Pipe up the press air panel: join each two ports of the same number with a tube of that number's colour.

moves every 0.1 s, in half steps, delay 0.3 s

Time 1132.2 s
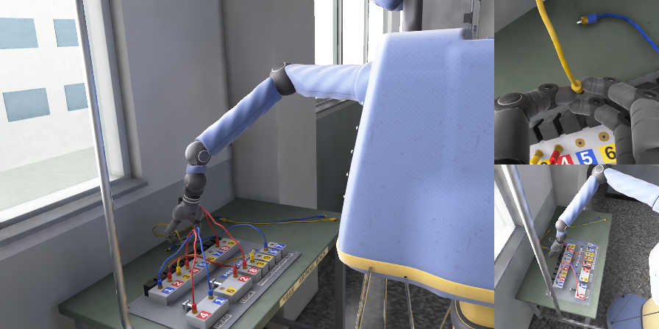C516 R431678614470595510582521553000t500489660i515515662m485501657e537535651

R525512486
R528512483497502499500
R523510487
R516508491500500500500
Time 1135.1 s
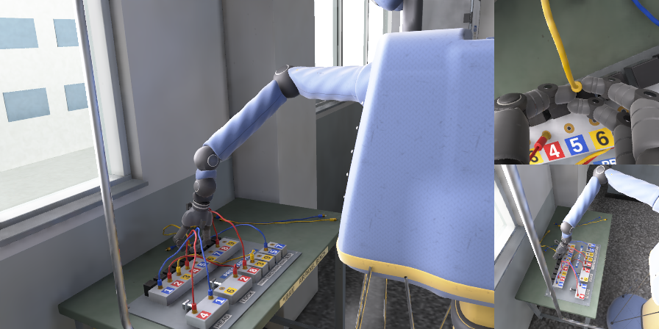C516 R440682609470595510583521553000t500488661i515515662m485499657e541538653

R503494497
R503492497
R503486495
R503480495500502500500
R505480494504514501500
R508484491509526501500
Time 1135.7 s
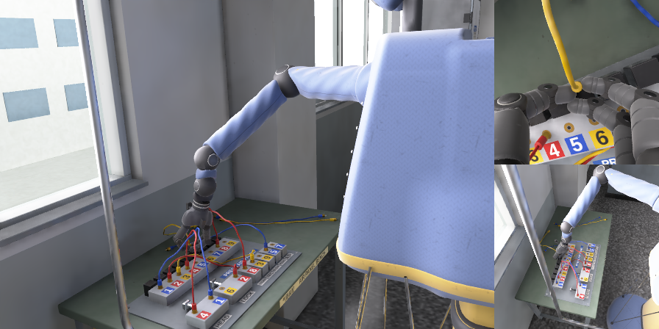C516 R440681609470595510583521553000t500488661i515515662m485499657e541537653

R508488491511534501500t500523483i500475484m500491493e461500476
R508490493511538501500t500525481i500473482m500489491
R508488493512538498500
R510488493512536498500
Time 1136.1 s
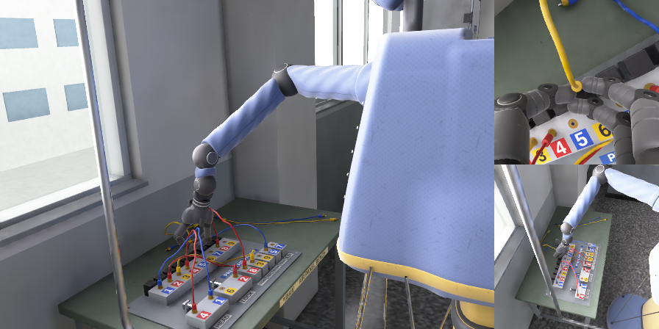C516 R442678609472594519590519539000t500488661i515515662m485499657e537536651

R508490491512532498500
R506490494510526497500
R503492497506516498500
Rt500522484i500475485m500491493
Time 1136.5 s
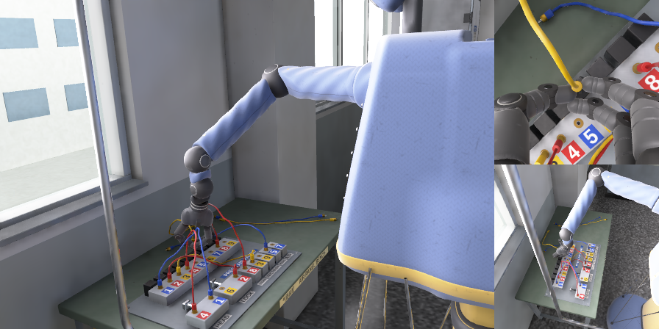C516 R444676608479592533597517515000t500488661i515515662m485499657e527536644

R501498497t500519487i500478487m500494495
R501498497501500497500t500516490i500480489m500496497
Rt500513491i500482490m500498498
hold
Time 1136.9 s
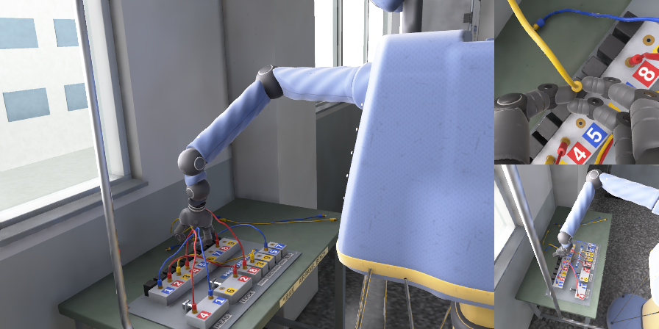C516 R444676608482591536598516508000t500488661i515515662m485499657e524537642

hold
R514500485
R529506472499500498500
R536512468498500494500
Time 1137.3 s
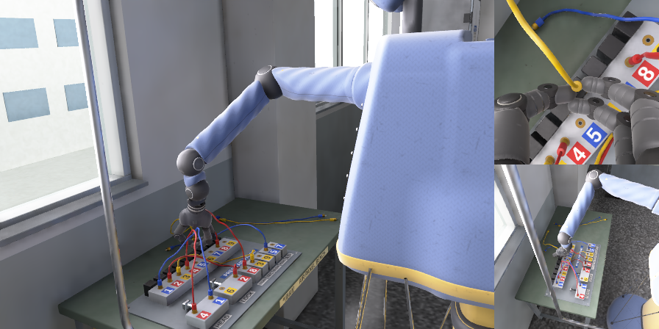C516 R444676608483591537598515508000t500488661i515515662m485499658e523537641

R532514469e491508492
R521516479501500496500
R507514489
R501506496t500516489i500481489m500496496
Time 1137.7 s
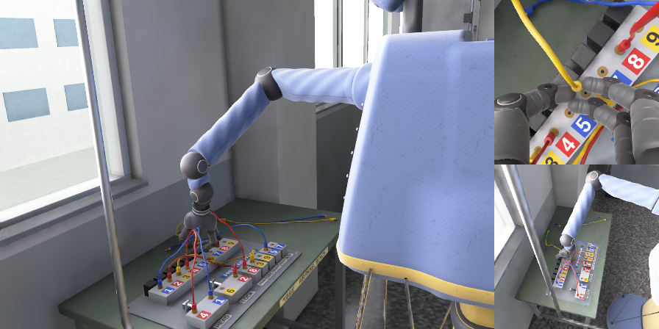C516 R451679602485592536599513508000t500488661i515515662m485499658e522538640

Rt500513491i500483491m500497498
R502498499
hold
hold
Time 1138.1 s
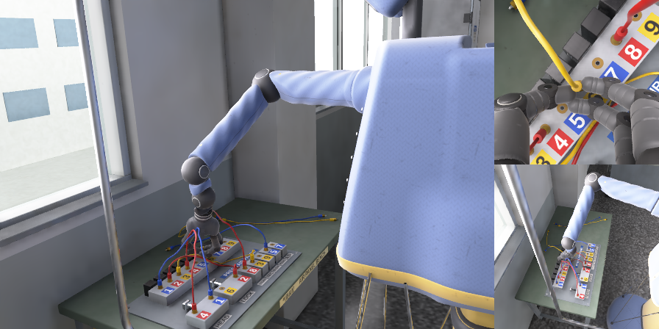C516 R452681601486592536599512508000t500488661i515515662m485499657e521539639

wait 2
R501498496
hold
R499498496
R499500496
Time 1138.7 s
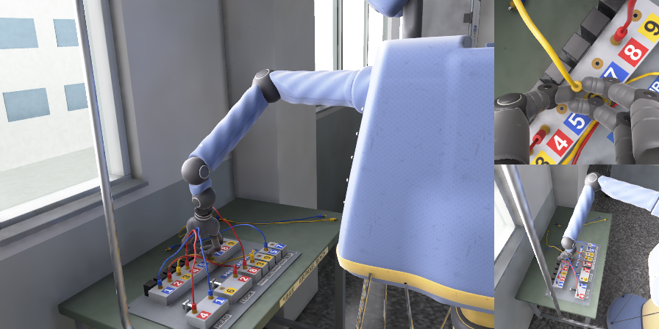C516 R452681601486592536599512508000t500488661i515515662m485499658e521540639

hold
R501500497
hold
hold
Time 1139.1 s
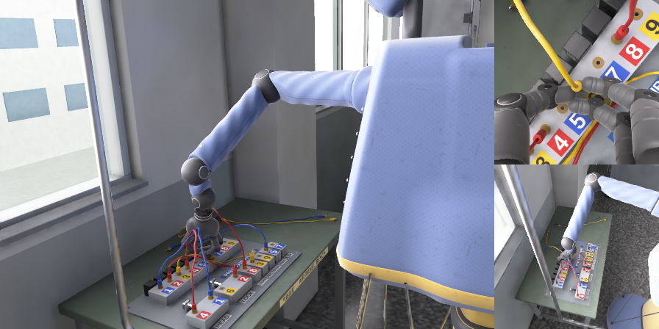C516 R452682601486592536599512508000t500488661i515515662m485499658e521540639

R501500497
hold
R501502497t500516489i500481490m500495497
Rt500518487i500479488m500494495
Rt500520485i500478487m500492494
R501502497t500522483i500476485m500491493
Rt500524481i500474484m500489492
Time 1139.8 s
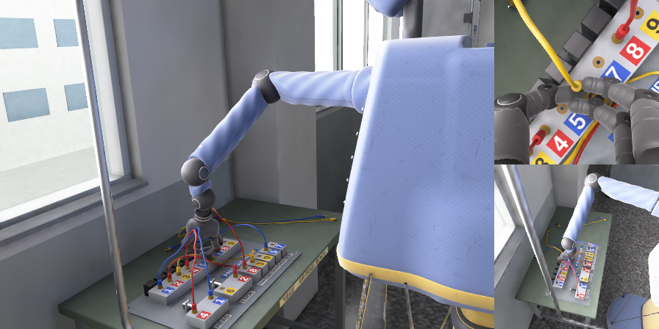C516 R452682601486592536599512508000t500488661i515515662m485499657e521540639

Rt500525480i500473483m500489491
hold
hold
R502502499
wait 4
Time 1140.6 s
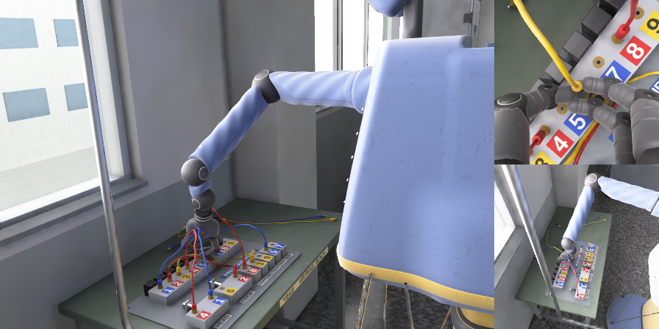C516 R451682601486592536599512508000t500488661i515515662m485499657e521540639

R502502499
hold
hold
hold
